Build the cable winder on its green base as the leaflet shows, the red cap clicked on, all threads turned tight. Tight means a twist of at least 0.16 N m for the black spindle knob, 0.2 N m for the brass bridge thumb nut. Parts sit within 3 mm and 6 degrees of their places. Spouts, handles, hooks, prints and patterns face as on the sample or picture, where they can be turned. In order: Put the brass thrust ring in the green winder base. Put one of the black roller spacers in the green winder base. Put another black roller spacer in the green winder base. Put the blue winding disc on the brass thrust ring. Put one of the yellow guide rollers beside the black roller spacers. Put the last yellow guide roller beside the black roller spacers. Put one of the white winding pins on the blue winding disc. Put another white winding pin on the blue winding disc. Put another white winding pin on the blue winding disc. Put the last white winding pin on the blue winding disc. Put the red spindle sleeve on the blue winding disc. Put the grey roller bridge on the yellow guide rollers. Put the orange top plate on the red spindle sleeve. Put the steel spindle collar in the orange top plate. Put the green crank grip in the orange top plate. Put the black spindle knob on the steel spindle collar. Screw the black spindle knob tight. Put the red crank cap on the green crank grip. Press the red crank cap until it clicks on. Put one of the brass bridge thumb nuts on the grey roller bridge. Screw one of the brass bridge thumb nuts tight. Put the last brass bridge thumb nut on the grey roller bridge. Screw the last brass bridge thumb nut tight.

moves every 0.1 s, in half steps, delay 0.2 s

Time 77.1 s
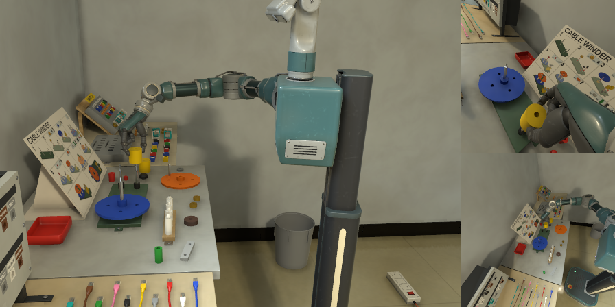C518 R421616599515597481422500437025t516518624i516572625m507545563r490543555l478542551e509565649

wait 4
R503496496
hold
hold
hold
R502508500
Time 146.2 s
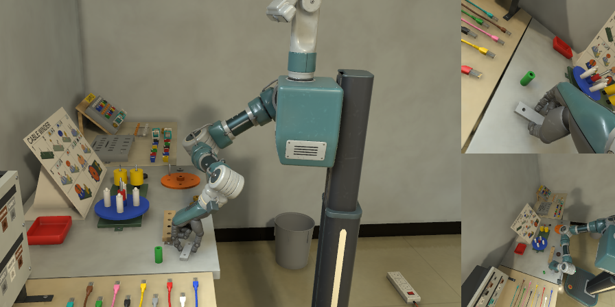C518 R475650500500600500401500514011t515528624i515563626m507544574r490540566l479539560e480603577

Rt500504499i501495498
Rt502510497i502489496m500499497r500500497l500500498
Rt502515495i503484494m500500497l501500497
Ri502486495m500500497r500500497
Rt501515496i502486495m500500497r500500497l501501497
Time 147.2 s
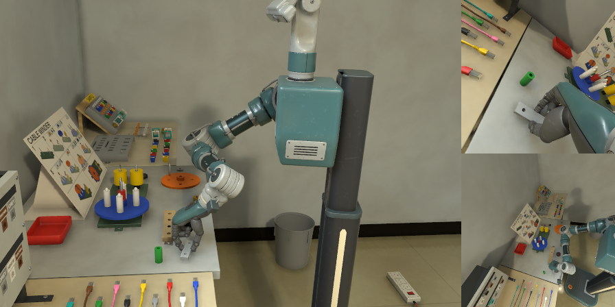C518 R475649500500600500401500514008t515529624i516561625m507544568r490540560l479539554e480602577

R488462539500514502500
R477464567500524500500t502515496m500500497l500501498
R470470590500530500500e491472569
R466476602500534500500m500501498r500501499l500501499e482448578
R465476606502536500500e482436580
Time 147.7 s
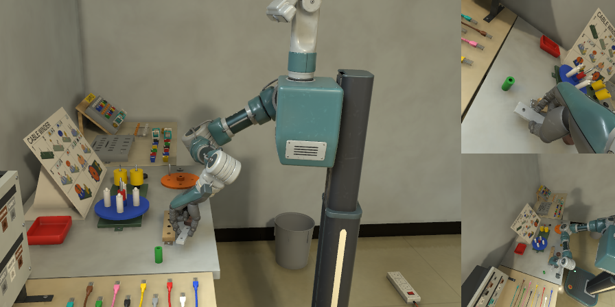C518 R471641511500600500404500527008t515529624i516561625m507544564r490541557l478541552e478599586

R465476606502538500500e494444580
R464476604502536500500i502486495r499501499e500440581
R460478601500536500500e500424581
R456478598500536500500e499408573
R453476596500538500500e502400565
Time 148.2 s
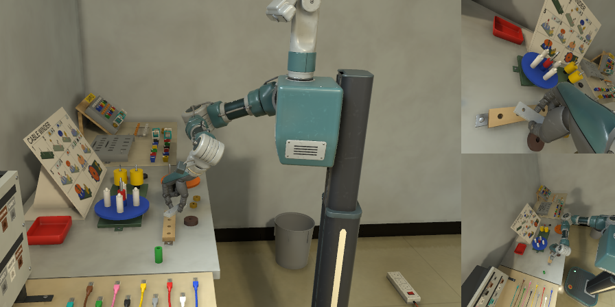C518 R461635538499600500417500555009t516529624i515561625m507545563r490542556l478541551e476583606

R449476593500538498500e508400556
R443474592500538498500e516416553
R439474592502536500500e523450548
R438476589502536500500e525476544
R434478585500536500500e523486536
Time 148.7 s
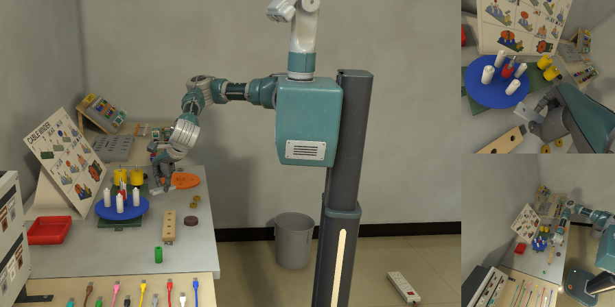C518 R447629562500600500439500579009t516529624i515561625m507545563r490542556l478541551e479562621

R431476582500536500500e516484525
R427476580502536500500e511484518
R427476580502536502500
R425476579500536502500
R430476576500534502500
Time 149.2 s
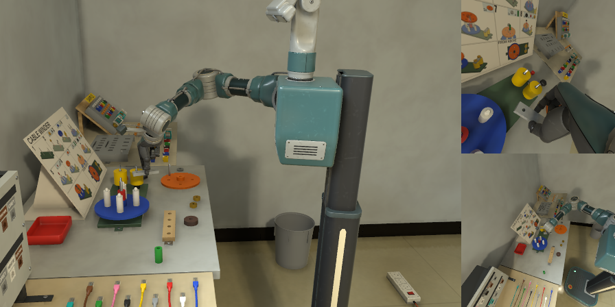C518 R430624583500600500466500594009t516529624i515561625m507545563r490542556l478541551e483559627

R437482569500532500500
R452492551502524500500
R473508530502514500500
R490514511
R500508502502502502500
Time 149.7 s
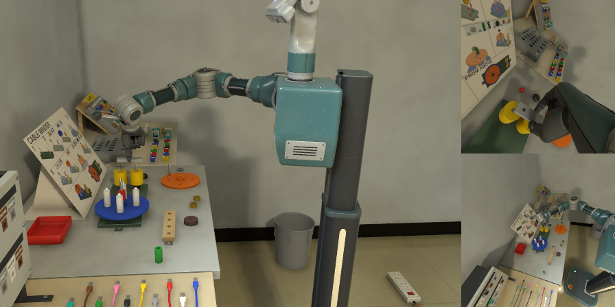C518 R415621599500600500489500599009t516529624i515561625m507545563r490542556l478541551e482559625

hold
hold
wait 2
R503498496
R503498494
hold
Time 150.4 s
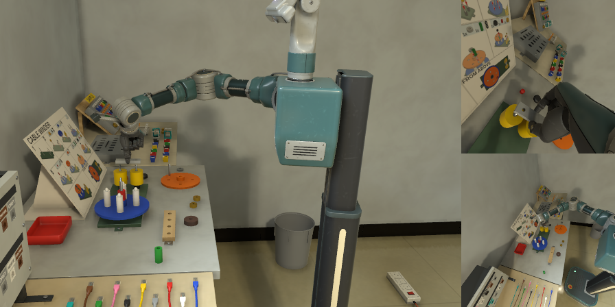C518 R415623599499600500490500600009t516529624i515561625m507545563r490542556l478541551e482560625

hold
hold
R500504500e498496498
R498510500
R498516500500500500500
R500520498
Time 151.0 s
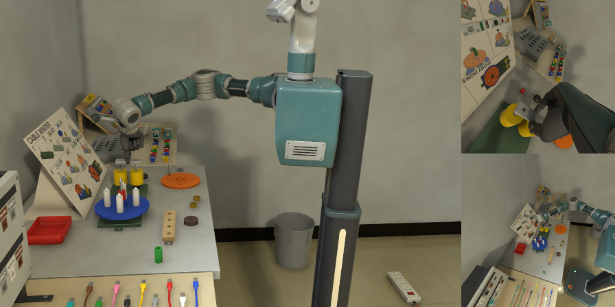C518 R415623599500600500490500600009t516529624i515561625m507545563r490542556l478541551e481559624

R502524498
R502526498
R502522498
R502512498
R502502498
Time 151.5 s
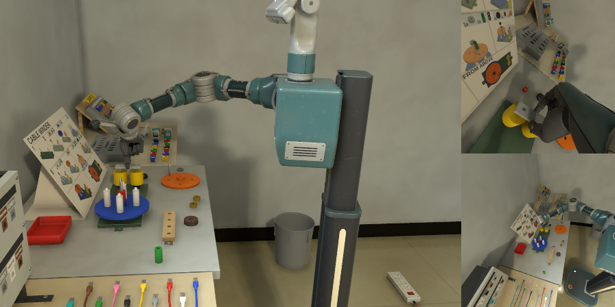C518 R414629599500600500490500600009t516529624i515561625m507545563r490542556l478541551e481563624

hold
hold
Rt500508498i501493498
Rt500501500i500499500
Rt500499500i500501500
Rt500498500i500501500
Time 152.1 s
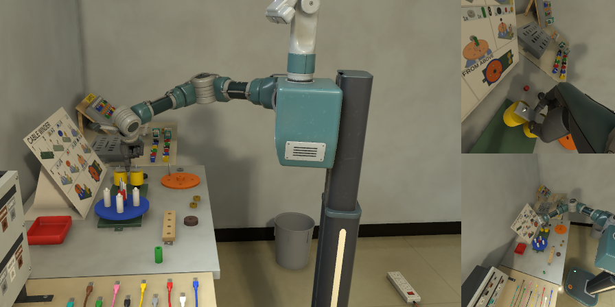C518 R414630599500600500490500600009t515529624i515561625m507545563r490542556l478541551e481563624

Rt500498500i500502500
Rt500497500i500503500
R503500496t500492500i500510500m500498503r500500503l500499501
Rt500487500i500514500m500499504r500499504l501498505
Ri500514500m499499508r501497504l500499504
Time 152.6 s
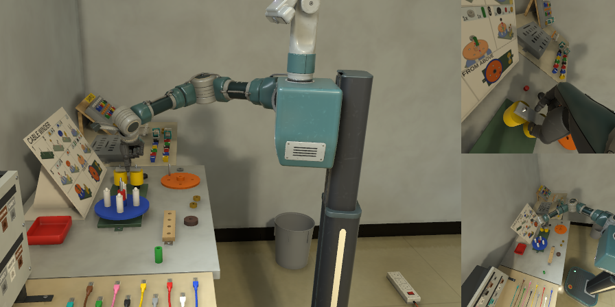C518 R414630599500600500490500600016t515524624i515567625m507545563r490542557l478541551e481563624

Rt500493500m499499507r500499505l500499503
Rm500500506l500500502
Rm500500504r500500504
Rr500500502l501500502
Rr500500502
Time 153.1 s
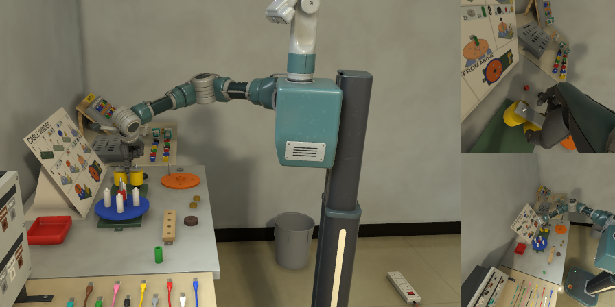C518 R414630599500600500490500600034t515513624i515580625m506543573r490540564l478540557e481563624

Rr500500502l500500502
Rl500500502
R502492498
R502482498500498500500
R500470498500488500500
R502466498500474502500
R504466499500464502500
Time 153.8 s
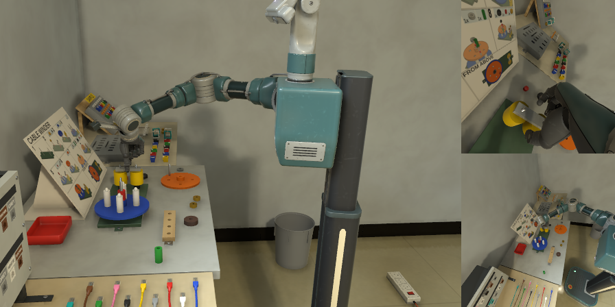C518 R414628599500600500487500599034t515513624i515580625m506543574r490540566l478540559e482561624

R508470501500462502500e525476534
R510478504499462504500e527480535
R515488506499462504500e534484540
R521498509500462502500
R524504512500462502500
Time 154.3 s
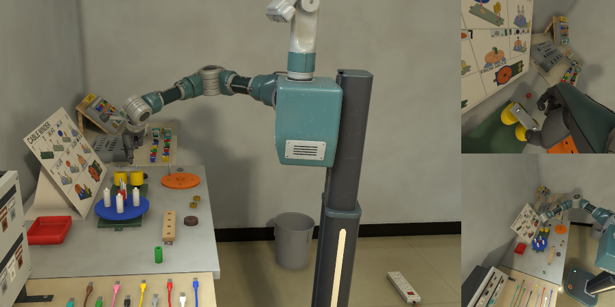C518 R416622600498600499457500590034t515513624i515580625m506543574r490540566l478540559e488556633

R528510514498462502500
R530510515498460502500
R530510513498462502500
R530510513499462504500
R530512513498462502500
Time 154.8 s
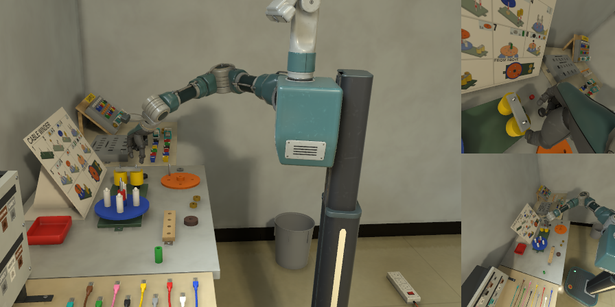C518 R422624604497600497429500571034t515513624i515580625m506543574r490540566l478540559e500557644

R530510515498460502500
R528510514498462502500e557498535
R528510514498462502500e554498529
R528510514498462502500e558498529
R530512515498462502500
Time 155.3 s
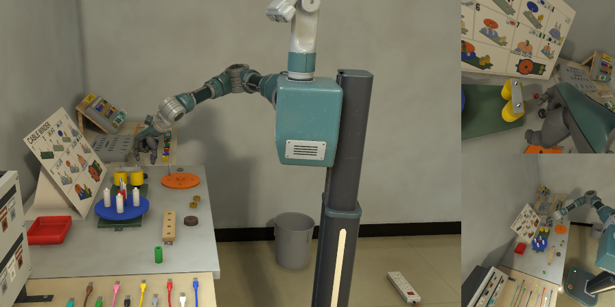C518 R429627607497600494410500544034t515513624i515580625m506543574r490540566l478540559e514557653

R530510515498462502500
R528510514498462502500
R528512514498460500500
R528512514498460500500
R528510514498462500500
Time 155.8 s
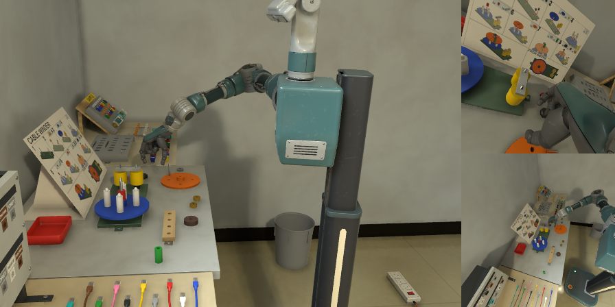C518 R436630611499600492401500511034t515513624i515580625m506543574r490540566l478540559e527558658

R530510513498462500500
R530510513498462500500
R528510514498462500500
R528510514498462502500
R528512512498460500500
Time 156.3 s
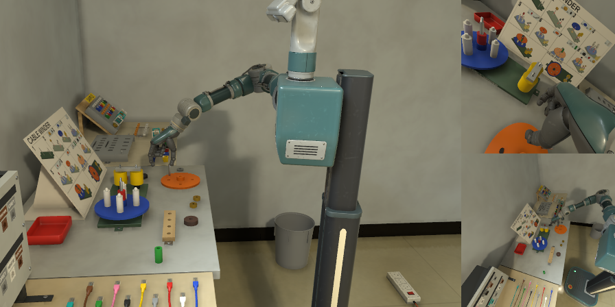C518 R444633616503599490403501475034t515513624i515580625m506543574r490540566l478540559e536558660

R528512513498460500500
R528510512500460500500
R528510512500460500500
R530512513498460498500
R528512512498460498500
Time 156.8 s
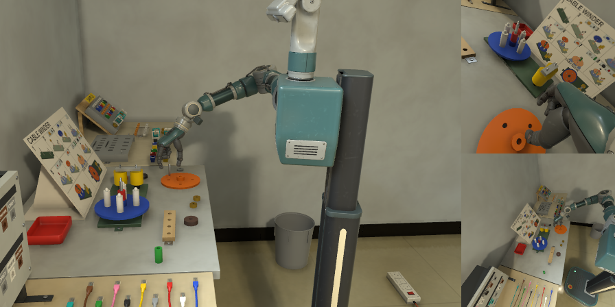C518 R450636619506599490415500447034t515513624i515580625m506543574r490540566l478540559e540559661

R528512512498460500500e494498501
R525512510498460500500e486498498
R521514507498462500500e480502497
R517518505500464498500e479512495
R512518502500470498500e474508496
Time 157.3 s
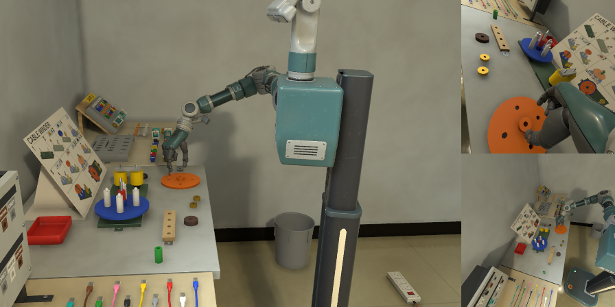C518 R456639622511599490437499422034t515513624i515580625m506543574r490540566l478540559e538560660

R506514499500480498500e481508495
R502506498500490500500e486502498
R502500498e494500499
Re496500499
hold
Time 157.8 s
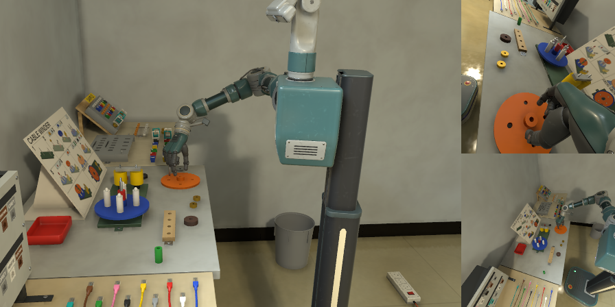C518 R458642623513599492450500413034t515513624i515580625m506543574r490540566l478540559e534561660

Rt500503500i500497500
R502506498t500505500i500495500
R503512496t500505500
R501522496t500504500i500495500
R501528496t500504500i500495500
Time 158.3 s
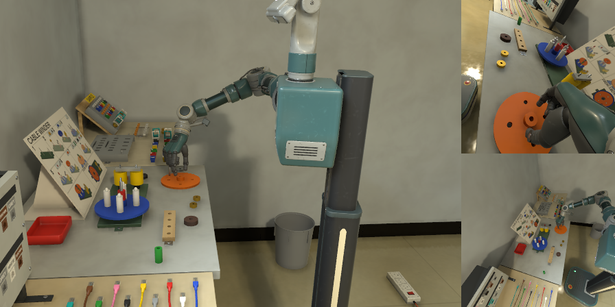C518 R458643623513599492450500413028t515517624i515576625m506543574r490540566l478540559e534561660

R503526496t500504500i500495500
R503518496t500504500i500495500
R502508498t500504500i500495500
Rt500504500i500495500
Rt500504500i500495500
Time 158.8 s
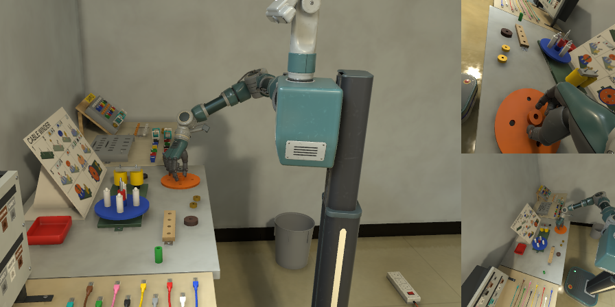C518 R458649623513599492450500413019t515522624i516569625m506543574r490540566l478540559e532563659

Rt500505500i500495500
Rt499505500i499499500
Rt500503499i500496499
Rt500509498i501490497m500500498r500500498l501500499
Rt501515496i502483495m500500497r500500497l501500497
Rt502517495i503482494m500500497
Rt502518495m500500497r500500497
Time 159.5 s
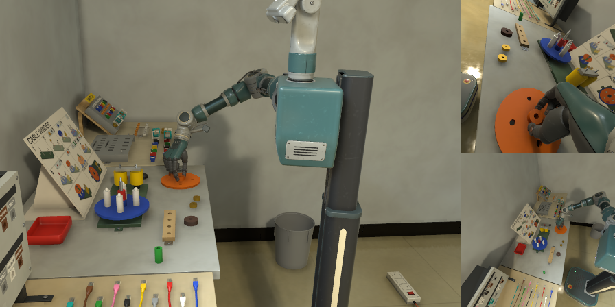C518 R458649623513599492450500413013t515526624i515564625m506543572r490540564l479540557e532563659

Rm500500497r500500497l500500498
R503496496m500500497l501500498
R503490496t501517495m500500497r500500497l501501498
R500480498m500500497r500500497l500501498
R500470498500504500500t501516496i502485495m500500497l500500498
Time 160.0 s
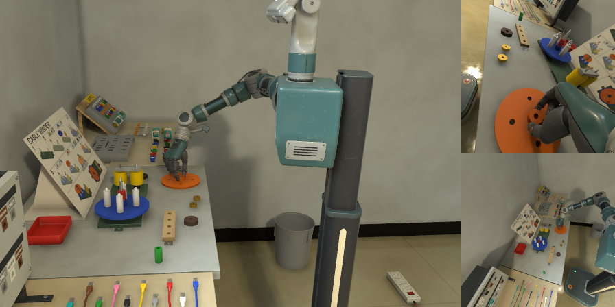C518 R458649623513599492450500413012t515526624i516564625m506544568r490540561l479540555e532563659

R500454498500512500500t501510498i501490497m500500497r500501497l500500498
R503432496500524500500t500508498i500491498m500500497l500501498
R499418494500534500500t501511497i501489497m500501498
R495418483500538500500t501513497i502488497r499501499
R483432465500538500500t501514497i502486496m500501499
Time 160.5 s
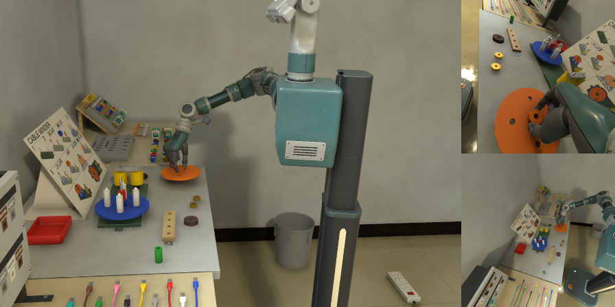C518 R458636623512599490438500421013t515526624i515565625m506544563r490541557l478541552e540560661

R472448445500540500500t501516496i503484495r500501499
R464462430500540500500t501517495i503482494r500502499
R460470421500540500500e465484493
R458472419500540500500
R458474417498540500500
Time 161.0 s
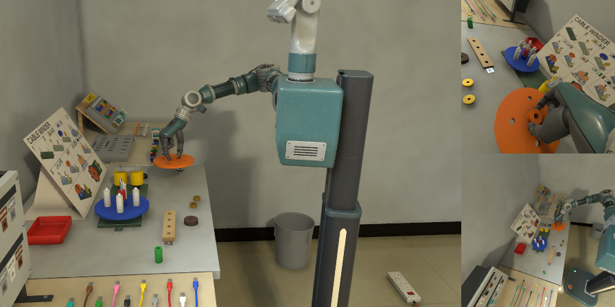C518 R450624610508599488416500446013t516527624i516564625m506545563r490543556l478541551e539557661

R458474417498542500500
R458474417498542500500
R458472417500542500500
R458474417500540500500e412484464
R456474416500540500500e411482460
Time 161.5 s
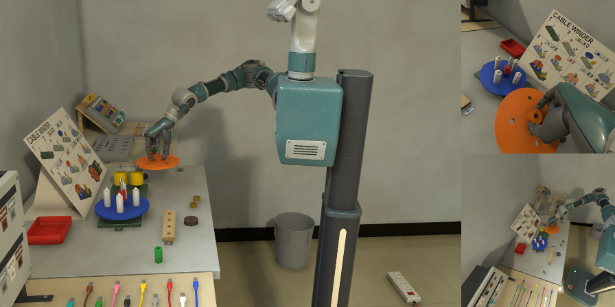C518 R439618590504599485402501478013t516527624i516564625m506545562r490543556l478541551e522553656

R458474417500540500500e407484449
R458474417500542500500e406488441
R458474417500542500500e405488431
R458474419500542500500e411482423
R460474419500540500500e416484416
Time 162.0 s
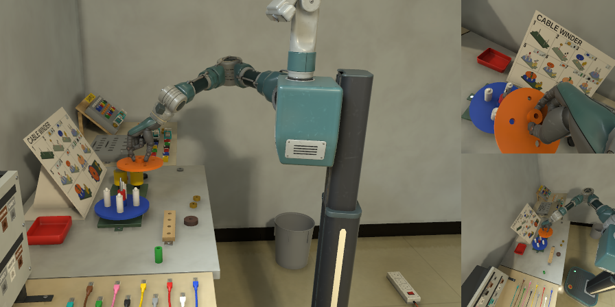C518 R428612570499599485401500513013t516527624i516564625m506545562r490543556l478541551e498549642

R465486426500540500500e424490413
R473506439500540500500
R482524459500534500500
R491528480500524502500
R499522494500514502500
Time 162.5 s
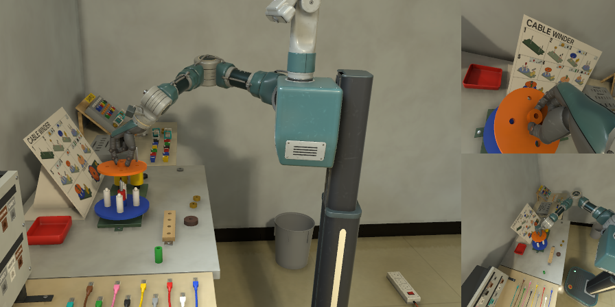C518 R419611553494599487411500545013t516527624i516564625m506545562r490543556l478541551e481548623

hold
R503500496500502500500
hold
hold
R503504496506496499500
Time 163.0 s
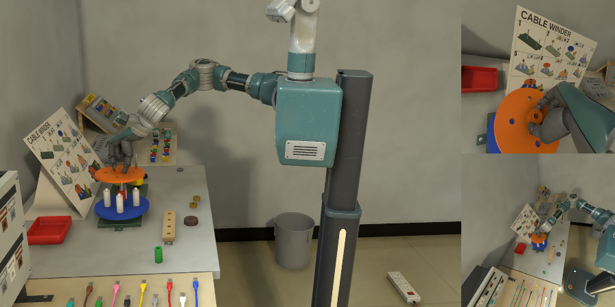C518 R419614553492599487414500551013t516527624i516564625m506545562r490543556l478541551e479550620

R503508496510492500500
R503512496
R502514498
R502516498502500500500
R502516498
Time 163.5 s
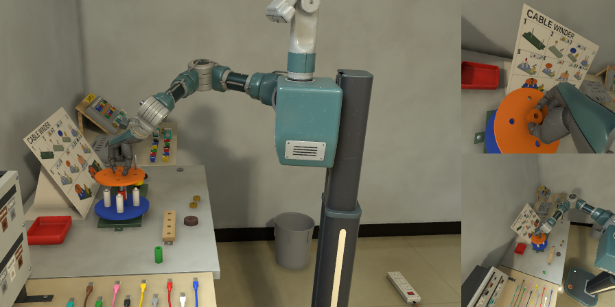C518 R419617553493599491412498548013t516527624i516564625m506545562r490543556l478541551e478551619

R503512496
R502508498
R500504498
R500504498
hold
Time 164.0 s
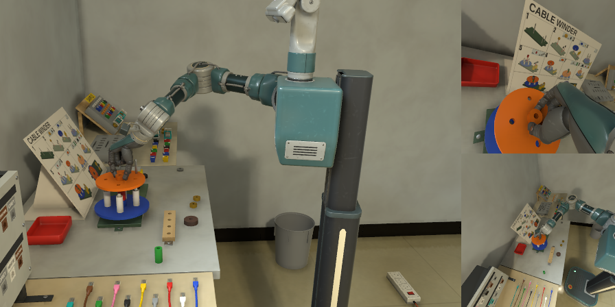C518 R419620553493599492412498548013t516527624i516564625m506545562r490543556l478541551e478553619

R502500498
hold
hold
R502506498
R502514498498500500500e500502500
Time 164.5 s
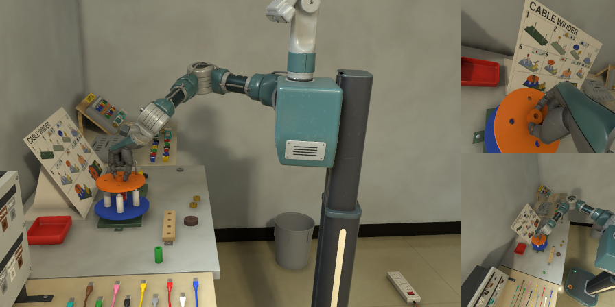C518 R419621553493599492412498548013t516527624i516564625m506545562r490543556l478541551e478553619

R502526498496498501500
R502528498
R502526498498500502500
R500516498
hold
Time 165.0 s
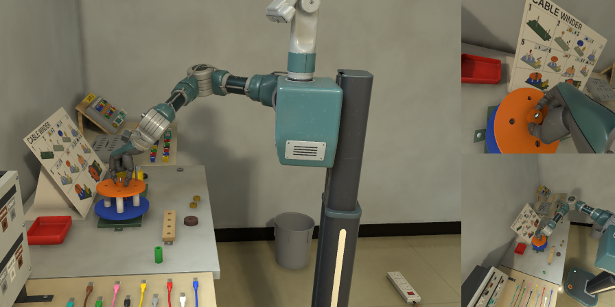C518 R419626553492599490412498547013t515526624i516564625m506545562r490543556l478541551e478556619

R502502498t503517495
hold
hold
Rt501509498i501491498
Rt499500500i500499500
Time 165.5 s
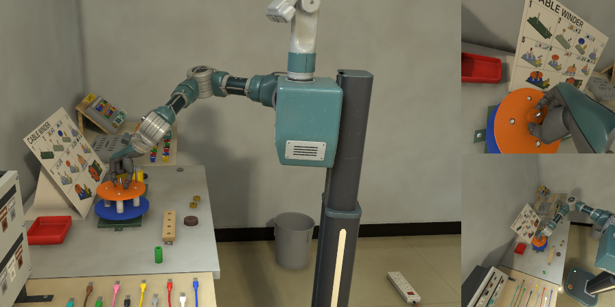C518 R419627553492599489412498547013t516526624i516564625m506545562r490543556l478541551e478556619

Rt499499500i500501500
Rt499498500i500501500
Rt499498500i500502500
Rt500497500i500503500
Rt500491500i500509500m500499504r500498504l500499502
Rt500485500i500513500m500499506r500499503l500498505
Rt499484500i499510500m500500507r500498507l500499504
Rt499486500m500500506
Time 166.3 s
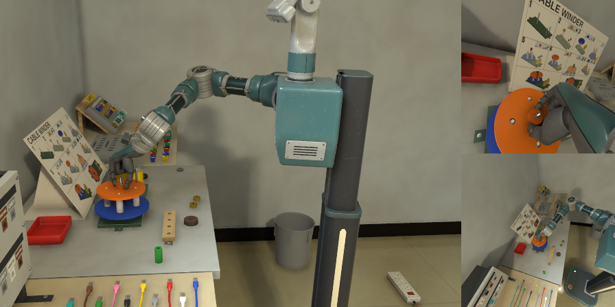C518 R419627553492599489412498547022t516521624i516572626m506544564r490542558l478541552e478556619

Rm500500506r500500504l501500502
Ri500501500r500500502
Rt500498500r500500502l500500502
Rt500500499l500500502
R502496498t500502500r500500502
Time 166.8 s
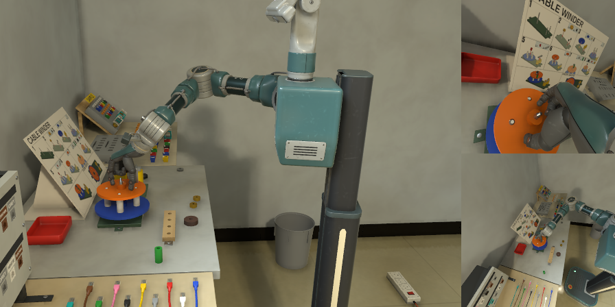C518 R419627553492599489412498547041t515506624i515580626m506544574r490541565l478540557e478556619

R502488498t500503500
R504470499502500500500t500504501
R509450497504500499500t500506501l500499501
R519440497507500495500e501458496
R533442497514500490500t500503500e498456490
R535456497514500488500e498464490
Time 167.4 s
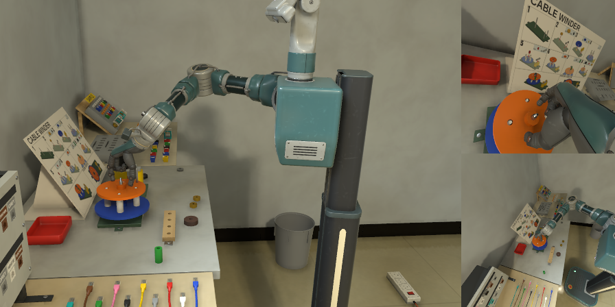C518 R420621553493599491412498547036t515511625i515580626m506544574r490541566l478539559e479552619

R529472498512500490500l501500500
R516484498
hold
R502498498502500500500
hold
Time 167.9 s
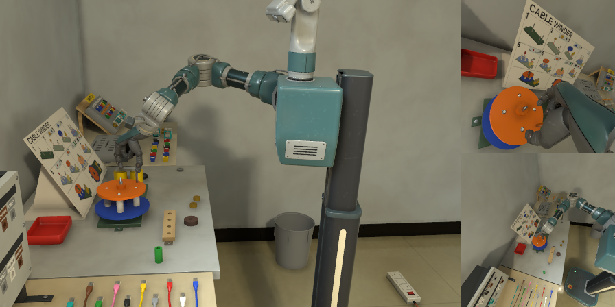C518 R426613553500600499412500547034t515513624i515580626m506544574r490541566l479539560e478546618

hold
hold
Rt500497500i500504500
Rt500490501i500512501
Rt500481500i500520499
Rt500480499i500519498
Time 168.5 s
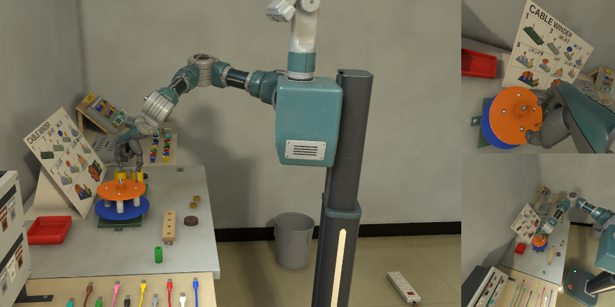C518 R426613554500600500412500547039t515510625i515585626m506544574r490541566l479539560e478546618

Rt500484498i500513497
hold
Ri500503499
hold
hold
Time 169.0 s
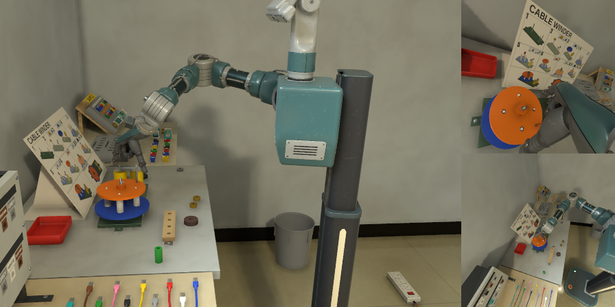C518 R426613554500600500412500547072t515488623i515606623m506544574r490541566l479539560e478546618

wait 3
R505502507500496500500t500507502i500492502
R509506522498492500500t500513502i500486502
R517512547498484502500t500515500i500483497
R524518568498476502500t500512497i500487493
R527526589496470501500t500509493i500489486e579514601
R529530598496466501500t500510486i501489486e595516604
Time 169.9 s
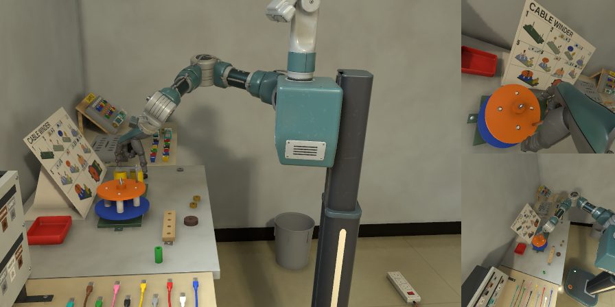C518 R428614560500600499409500541050t515502624i515589623m506544574r490541566l479539560e485548628

R531530602495464503500t500510485i501491490e608518600
R533530602495464503500t501510489i501497496e616520589
R530530604494464501500t501505495i501498499e618518575
R531530602494464501500t500503498e618518563
R528528604494464501500i500497499r500500499
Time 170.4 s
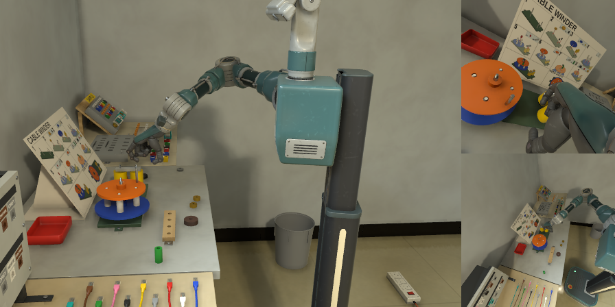C518 R435622585499600495401500512028t516517607i516576608m506544574r490541566l479539560e511552651

R531530602496466499500t500503499i500495498m500500498r500500497l500501498
R531532602496466499500t501501500i499500500m500500501r500499500l500501500
R529530600496466499500i500502501m500500501l500500501
R529528598496466499500t500499500
R528526595496466499500i500501500
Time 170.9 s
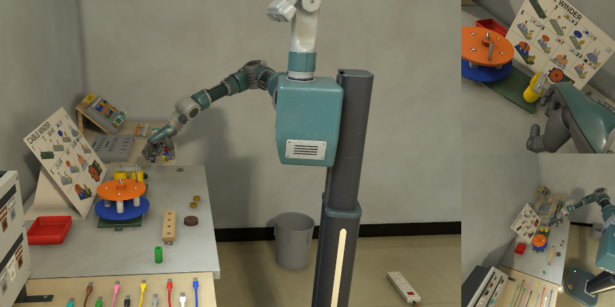C518 R442630610503599489402501482023t516520606i517573607m506544574r490540565l479540559e535555660

R528528595496466499500
R529530598496464499500
R531530598496462497500
R531530598494462497500
R526538583494464497500
